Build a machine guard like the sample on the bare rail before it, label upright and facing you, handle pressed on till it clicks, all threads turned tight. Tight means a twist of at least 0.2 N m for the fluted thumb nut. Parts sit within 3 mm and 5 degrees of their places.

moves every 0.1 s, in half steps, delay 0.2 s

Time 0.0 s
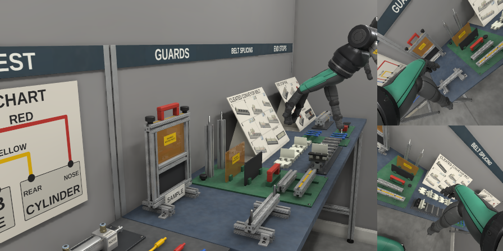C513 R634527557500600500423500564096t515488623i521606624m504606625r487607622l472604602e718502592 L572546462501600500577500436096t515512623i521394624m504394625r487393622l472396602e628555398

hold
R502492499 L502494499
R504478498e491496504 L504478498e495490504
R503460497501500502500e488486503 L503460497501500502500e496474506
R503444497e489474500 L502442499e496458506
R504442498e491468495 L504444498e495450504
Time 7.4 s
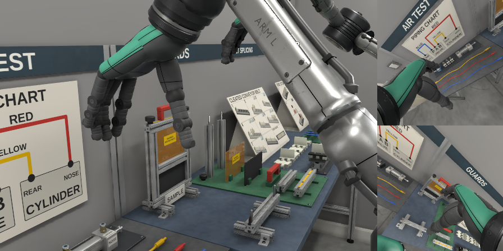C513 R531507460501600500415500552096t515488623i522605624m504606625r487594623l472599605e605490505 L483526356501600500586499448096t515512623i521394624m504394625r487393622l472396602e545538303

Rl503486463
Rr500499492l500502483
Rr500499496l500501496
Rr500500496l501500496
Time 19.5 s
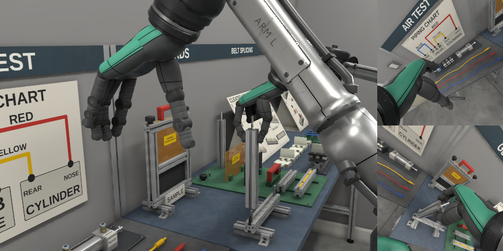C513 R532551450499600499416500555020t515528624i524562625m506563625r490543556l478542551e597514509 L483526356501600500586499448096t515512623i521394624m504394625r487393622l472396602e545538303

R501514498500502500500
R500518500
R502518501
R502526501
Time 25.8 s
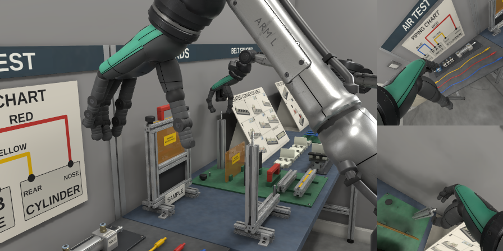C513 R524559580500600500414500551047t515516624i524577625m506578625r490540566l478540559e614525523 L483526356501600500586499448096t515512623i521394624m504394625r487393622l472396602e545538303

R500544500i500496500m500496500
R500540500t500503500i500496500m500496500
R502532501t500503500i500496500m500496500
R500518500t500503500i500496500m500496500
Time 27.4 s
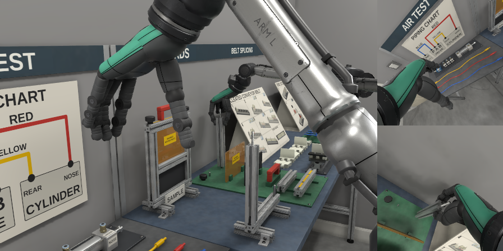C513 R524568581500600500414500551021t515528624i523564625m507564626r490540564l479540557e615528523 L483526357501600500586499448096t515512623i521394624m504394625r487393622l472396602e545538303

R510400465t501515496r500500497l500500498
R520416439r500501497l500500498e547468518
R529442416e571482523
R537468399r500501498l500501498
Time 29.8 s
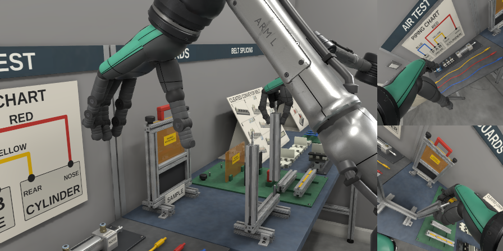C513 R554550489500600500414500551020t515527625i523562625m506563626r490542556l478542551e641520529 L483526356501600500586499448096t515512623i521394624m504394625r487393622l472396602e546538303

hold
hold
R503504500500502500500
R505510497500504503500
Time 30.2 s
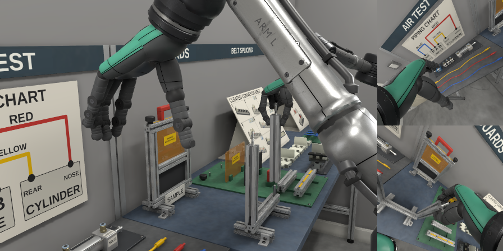C513 R554550489500600499414500551020t515527625i523562625m506563626r490542556l478542551e641520529 L483526356501600500586499448096t515512623i521394624m504394625r487393622l472396602e546538303

R504514495500504503500
R503516497
R501518498e504502501
R501518498e503502500
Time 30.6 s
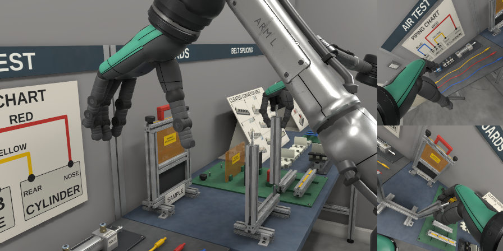C513 R555552488499600500415499553020t515527625i523562625m506563626r490542556l478542551e641521529 L483526356501600500586499448096t515512623i521394624m504394625r487393622l472396602e546538303

R500520500e504504501
R500522500e504506501
R500526500
R501524498
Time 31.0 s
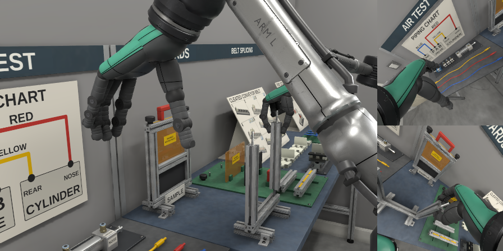C513 R555556488499600500415499553020t515527625i523562625m506563626r490542556l478542551e642522530 L483526356501600500586499448096t515512623i521394624m504394625r487393622l472396602e545538303

R501516498
hold
hold
Rt500508498i500497499m500496498
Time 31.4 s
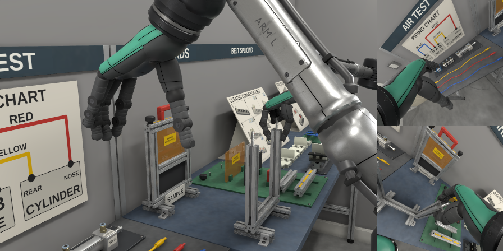C513 R555561488499600499415499553020t515527625i523562625m506563626r490542556l478542551e642524530 L483526356501600500586499448096t515512623i521394624m504394625r487393622l472396602e546538303

R502498501t500499500i500499500m500499500
Ri500501500m500501500
Rt500499500i500502500m500502500
R500500500t500499500i500503500m500503500
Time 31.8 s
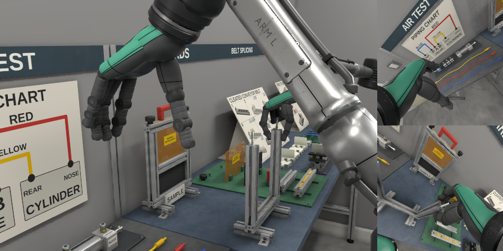C513 R555561488499600500415499553022t515525625i524563626m506563626r490542556l478542551e642524530 L483526356501600500586499448096t515512623i521394624m504394625r487393622l472396602e546538303

Rt500498500i500503500m500503500
Rt500496500i500506500m500506500r500500503l501498502
Rt500498500r500499504l500499503
Ri500503500r501497504l501498505
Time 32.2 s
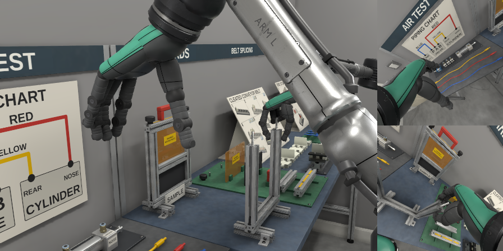C513 R555561488499600500415499553028t515524625i524566626m506567626r490542556l478542551e642524530 L483526356501600500586499448096t515512623i521394624m504394625r487393622l472396602e546538303

Rr500499505l500499504
Rt500501500r500500504
Rr500501503l500500502
R500492500t500503499i500499499m501498499r500500503l501499503
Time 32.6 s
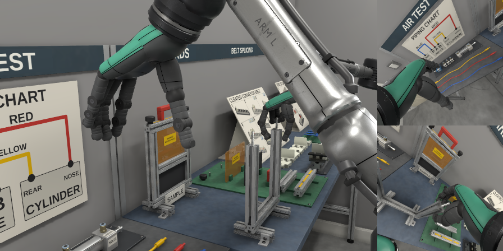C513 R555561488499600500415499553033t515522625i524570626m506571626r490540562l478540556e642524530 L483526356501600500586499448096t515512623i521394624m504394625r487393622l472396602e546538303

R500478500t501509498i500496499m500495498r500500501l501499502
R500458500t500501500i500499500m500499500r500500502
R500438500t501508499i499497500m500497499r500500499
R499424504t501516496i499493499m500493498r500500497l500500498
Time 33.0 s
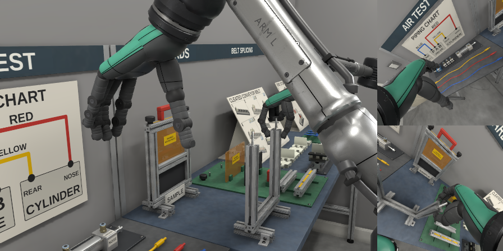C513 R555558488499600500415499553025t515528624i524568625m506568625r490541565l479539559e642523530 L483526356501600500586499448096t515512623i521394624m504394625r487393622l472396602e546538303

R498416519502500501500i499492498m500492497l501500497
R497434539t499492502i501502501m500502502r500500502l500500501
R497488567m500505502r500500502l500500502
R495540586t499487503r500500502
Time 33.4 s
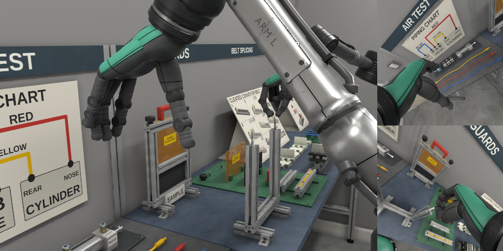C513 R555543490498600500415498553005t516541621i523561624m506562623r490540563l479539557e641519529 L483526356501600500586499448096t515512623i521394624m504394625r487393622l472396602e546538303

R495568596502498501500r500500501
R495570596e558522498
R495572593
R493570592
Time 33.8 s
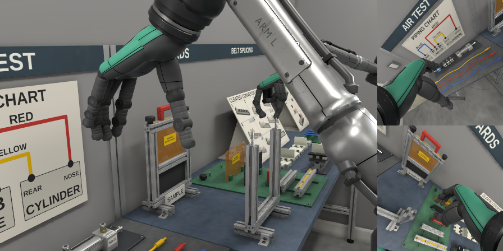C513 R553550507498600501415498552025t515527624i524567626m506567625r490540566l479539559e649522530 L483526356501600500586499448096t515512623i521394624m504394625r487393622l472396602e546538303

R493570592502498501500
R495570593503498503500
R495570593
R494570590
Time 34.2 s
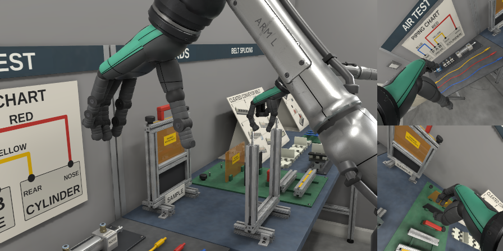C513 R552564526498600501414497551026t515526624i524567626m506567625r490540566l479539559e657526529 L483526356501600500586499448096t515512623i521394624m504394625r487393622l472396602e545538303

R493568589500500503500
R493568579
R495566560503500503500
R497560536
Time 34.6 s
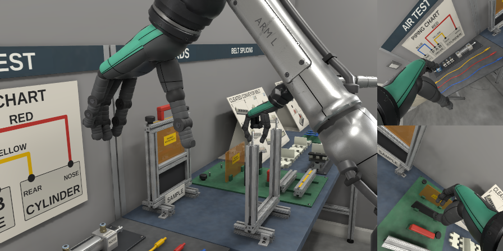C513 R551578544497600502414496551026t515526624i524567626m506567625r490540566l479539559e659530529 L483526356501600500586499448096t515512623i521394624m504394625r487393622l472396602e545538303

R499550514
R499536502
hold
R498504499
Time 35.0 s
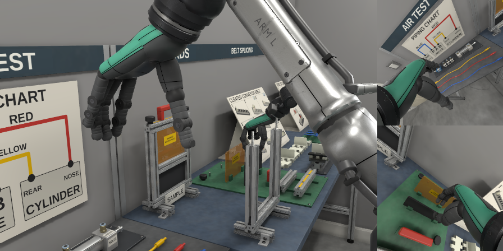C513 R551590551496600503414495551026t515526624i524567626m506567625r490540566l479539559e658532529 L483526356501600500586499448096t515512623i521394624m504394625r487393622l472396602e545538303

hold
hold
R500514500499498502500t500503500i500497500m500499501
R498530499t500506500i500494500m500496501
R501540498t500506500i500494500m500495500
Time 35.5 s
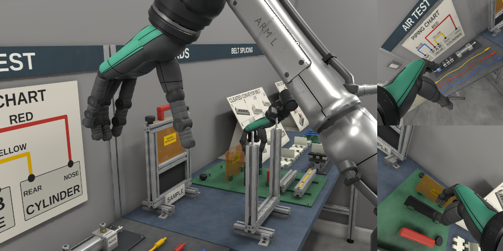C513 R550591550496600503414495551026t515526624i524567626m506567625r490540566l479539559e658533529 L483526356501600500586499448096t515512623i521394624m504394625r487393622l472396602e545538303

R500536500t500505500i500494500m500494500
R500524500t500505500i500494500m500494500
Rt500505500i500494500m500495500
Rt500505500i500493500m500494500
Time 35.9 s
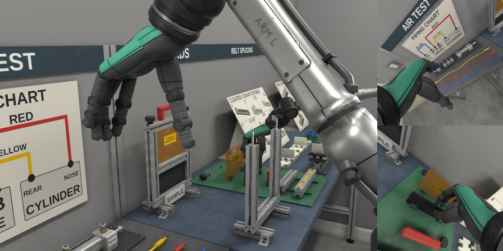C513 R550598550495600502414495550012t515533625i524560626m506561626r490540566l479539559e657535529 L483526356501600500586499448096t515512623i521394624m504394625r487393622l472396602e545538303

Rt500500499i500494500m500494500
Rt500499499m500494499
Rt500505499i499497499m500499499
Rt501512497i498496498m500498498r500500498l500501499
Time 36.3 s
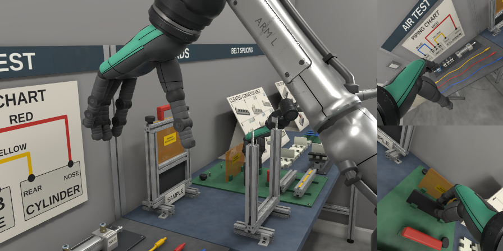C513 R550599550495600503414494550003t515535624i525553627m506554626r490540566l479539559e657535529 L483526356501600500586499448096t515512623i521394624m504394625r487393622l472396602e545538303

Rt502517495i498494497m500496497r500500497l501500497
Ri498493497m500494497r500500497l501501497
R500490500i498492497r500500497
R500474500r500500497l501500498
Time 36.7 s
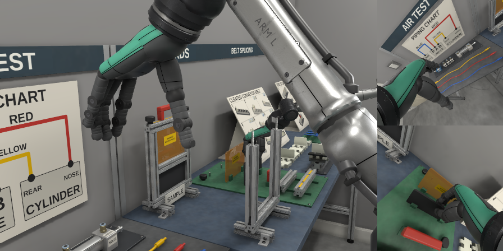C513 R550599550495600502414494550000t515538624i524553626m506553625r490540564l479539557e657535529 L483526356501600500586499448096t515512623i521394624m504394625r487393622l472396602e545538303

R500450497r500500497l500500498e507482501
R501432493r500500497l500500498e507478501
R499418476
R496414451r500501497l500501498
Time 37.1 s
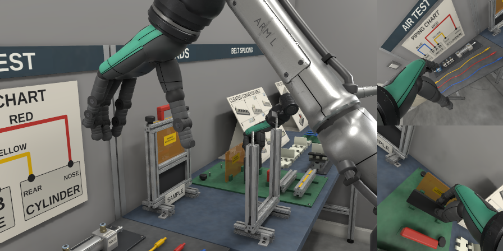C513 R550593550495600503414494550000t515538624i524552626m507553625r490540560l479540555e657534529 L483526357501600500586499448096t515512623i521394624m504394625r487393622l472396602e545538303

R493416428
R492422414
R491426408r499501499l500501499
R490426407
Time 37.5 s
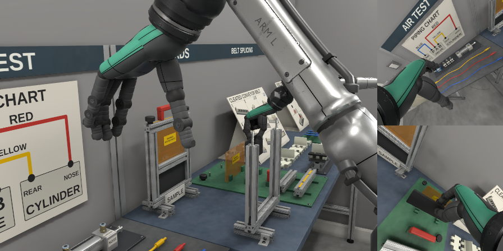C513 R549576539495600503414494550000t515538624i524552626m507553625r490541557l479541552e659530529 L483526356501600500586499448096t515512623i521394624m504394625r487393622l472396602e545538303

R491426406
R491428406m499494497r500501499l500500499e456476503
R491428406e452468502
R491428406e443470501
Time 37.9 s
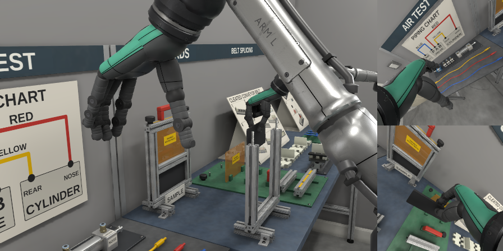C513 R548561521495600503414494550000t515538624i524552626m507553625r490542557l478542552e654527529 L483526356501600500586499448096t515512623i521394624m504394625r487393622l472396602e545538303

R491428406498500499500e433472497
R491428406e428468494
R491426406e426458490
R491426406500502500500e424454483
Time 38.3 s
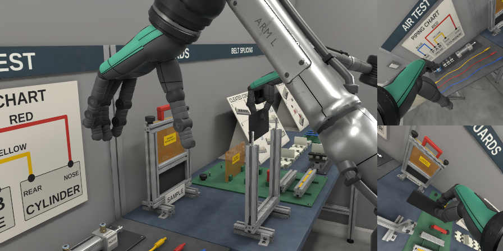C513 R546547502495600502414495551000t515538624i524552626m506553625r490543556l478542551e644522530 L483526356501600500586499448096t515512623i521394624m504394625r487393622l472396602e545538303

R491430406e422450476
R491430406
R490442413
R493468423
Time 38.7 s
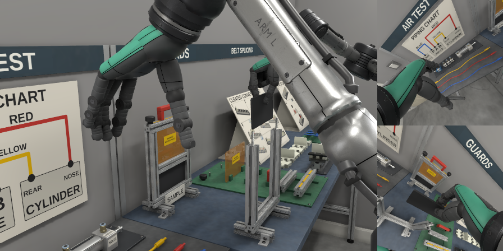C513 R544533483495600503415494552000t515538624i524552626m506553625r490543556l478542551e629513526 L483526356501600500586499448096t515512623i521394624m504394625r487393622l472396602e545538303

R495502442
R498532470
R501546493
R500546503
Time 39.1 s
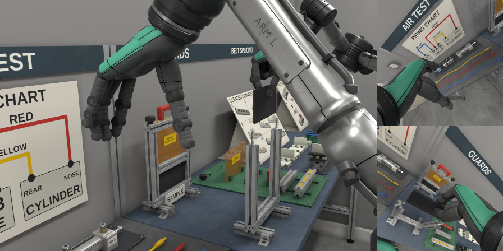C513 R543529469495600503414495552000t515538624i524552626m506553625r490543556l478542551e617506521 L483526356501600500586499448096t515512623i521394624m504394625r487393622l472396602e545538303

R502534501
hold
hold
R500498500
